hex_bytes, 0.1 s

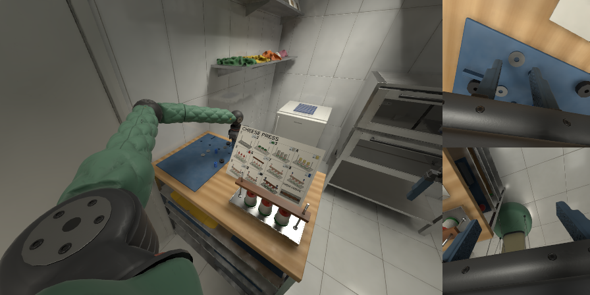R 565 340 217, 0 100 0, 74 0 -67, 110. L 92 577 863, 0 100 0, -43 0 -90, 41. Base. Head 42 34. Camera 1540, 0 57 82, 100 1 0

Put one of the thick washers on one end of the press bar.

8008008008008008000007FA80D8657FD80278FA02800800800800800
